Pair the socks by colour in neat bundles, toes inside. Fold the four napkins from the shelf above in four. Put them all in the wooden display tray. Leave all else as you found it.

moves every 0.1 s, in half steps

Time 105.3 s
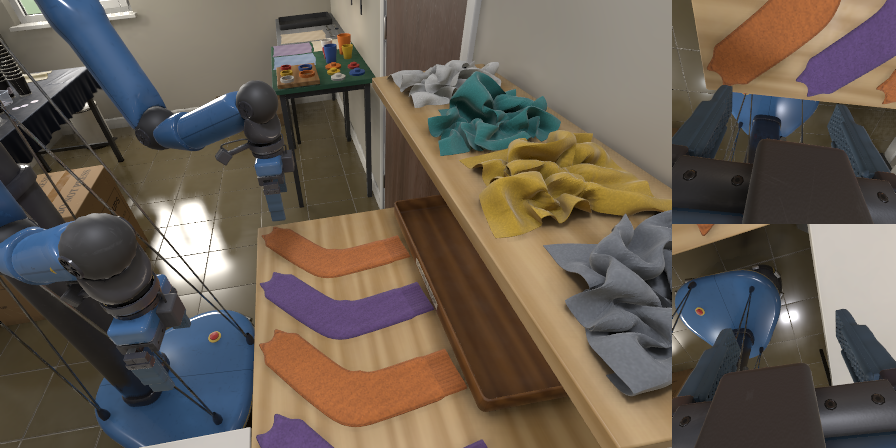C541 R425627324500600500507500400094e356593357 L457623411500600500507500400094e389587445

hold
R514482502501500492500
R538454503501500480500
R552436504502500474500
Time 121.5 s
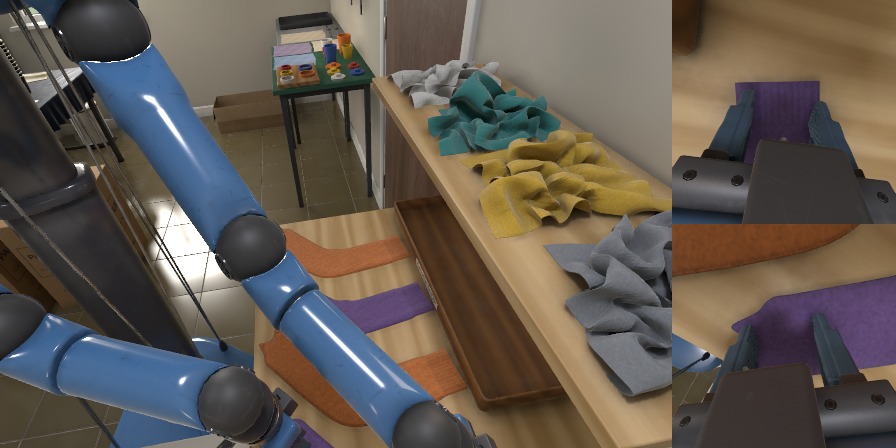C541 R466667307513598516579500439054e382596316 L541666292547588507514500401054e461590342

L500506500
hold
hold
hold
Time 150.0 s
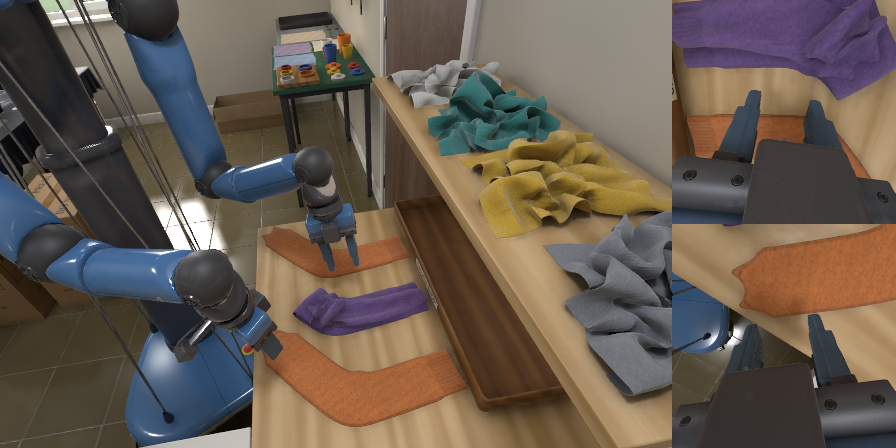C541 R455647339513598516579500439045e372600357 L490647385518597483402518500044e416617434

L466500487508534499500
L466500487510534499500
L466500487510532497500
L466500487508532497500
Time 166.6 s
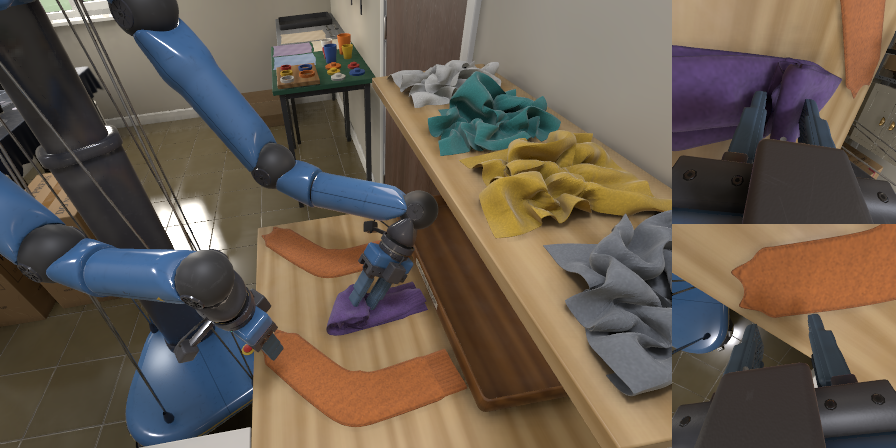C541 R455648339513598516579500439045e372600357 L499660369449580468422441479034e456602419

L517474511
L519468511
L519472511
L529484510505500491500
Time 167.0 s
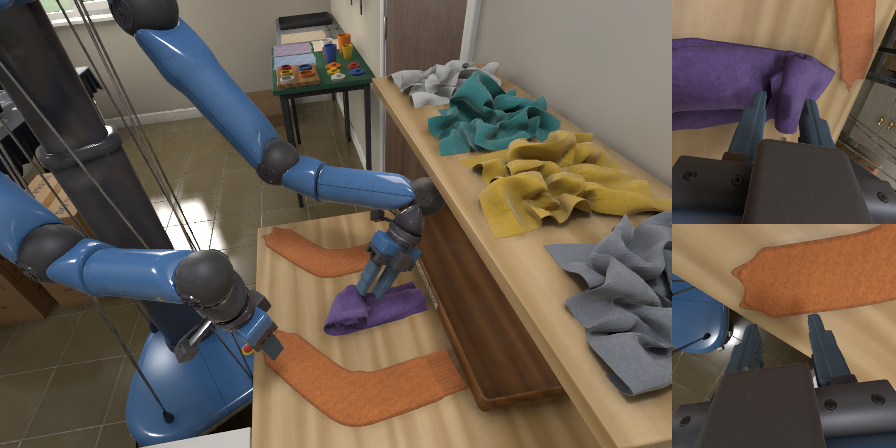C541 R455648339513598516579500439045e372600357 L504654372450580469421442479034e459600419

L537496509509502481503
L539502508509502477500
L539504508510502475500
L539504508510502475500
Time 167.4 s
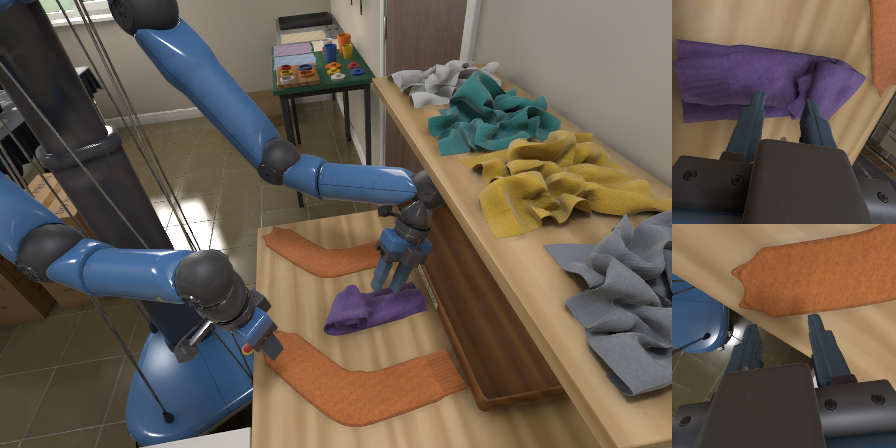C541 R455648339513598516579500439045e372600357 L512654373464590476412459476037e459600418

L541504508510500475503
L541502508509500477500
L541502508509502477500
L542502506512502475500
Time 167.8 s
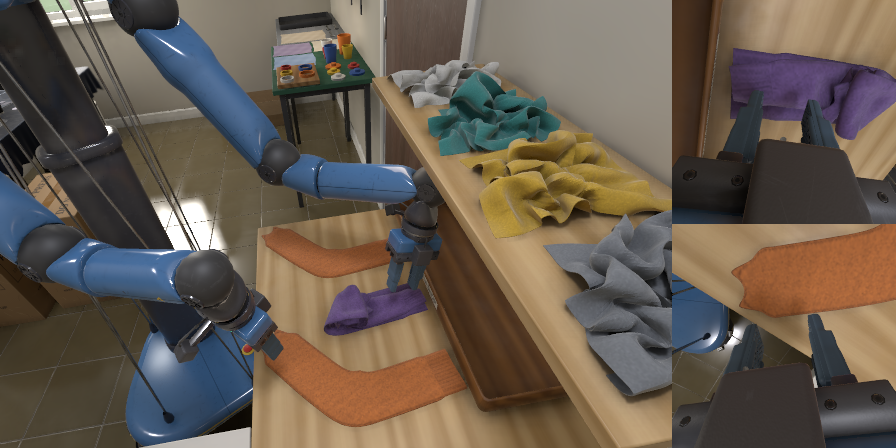C541 R455648339513598516579500439045e372600357 L522655375481597483406477475039e460599417

L538500505509502477500
L524500503506500487500
hold
L500498502500500498500
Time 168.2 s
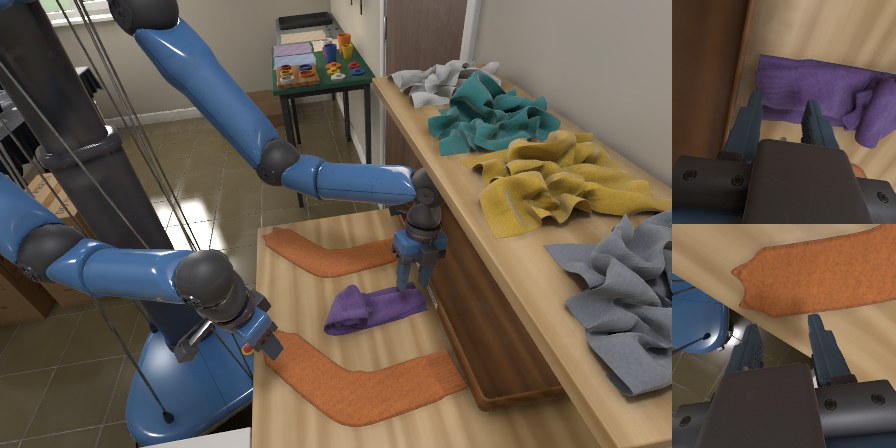C541 R455648339513598516579500439045e372600357 L526655376489599487404486474039e460599416

hold
hold
L502514500505502497500
L504526501507502493497
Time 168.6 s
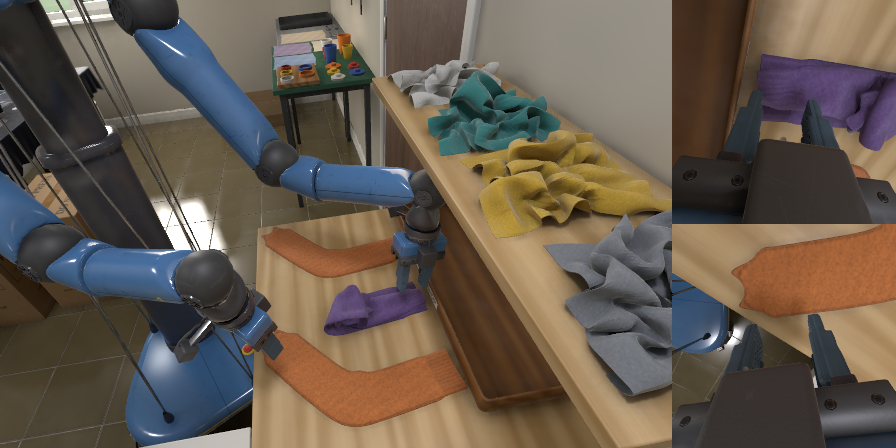C541 R455648339513598516579500439045e372600357 L526657376491599489404489475039e459599416

L502530502509502491500
L502530502509504491500
L502528502505502495500
L500524502
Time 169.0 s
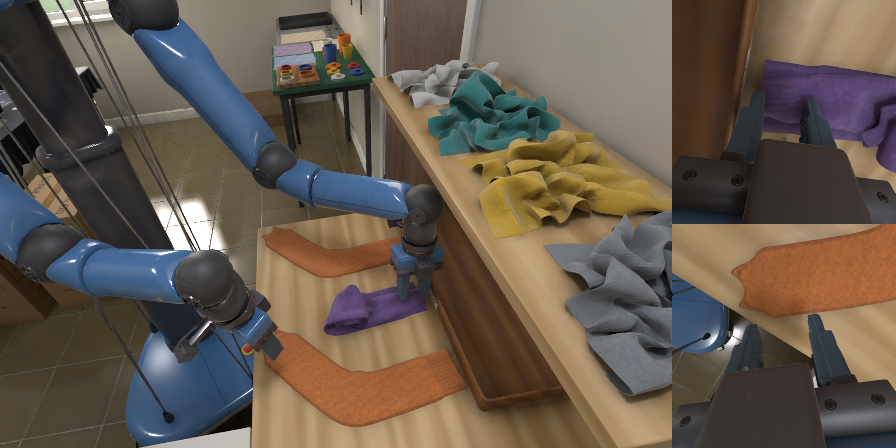C541 R455648339513598516579500439045e372600357 L527664376496600494403494476036e458600415

L500524500
L498522500500500500492
L496512499
L492506499500500500492
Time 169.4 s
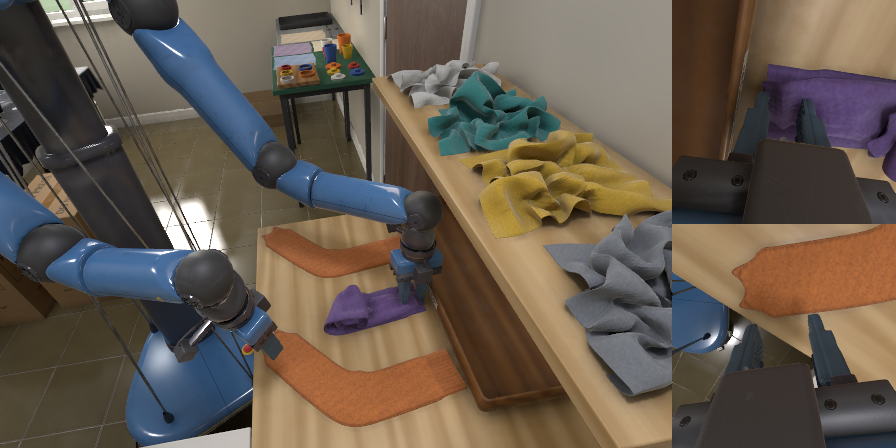C541 R455647339513598516579500439045e372600357 L527667376496600494403495476028e458600415

L490506499
L490506499500500500493
L488506498
L488504498500500502493
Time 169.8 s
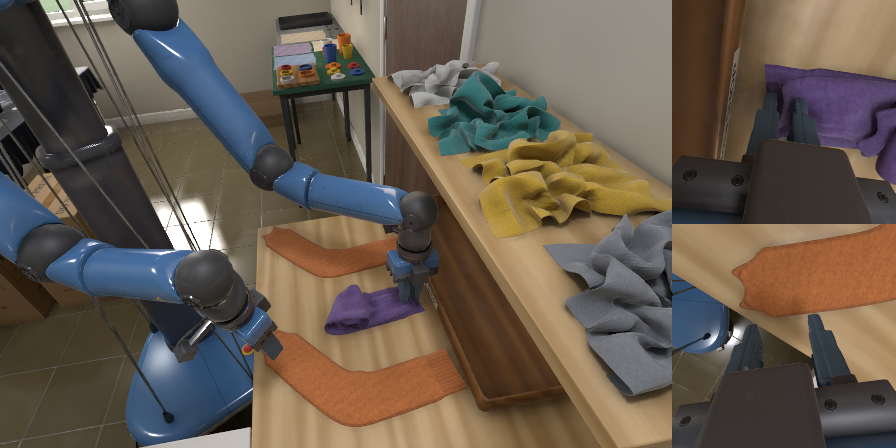C541 R455648339513598516579500439045e372600357 L525667376497600494403495476008e456601415

L490506499500500502493
L494506499
L494506499502500502495
L496506499
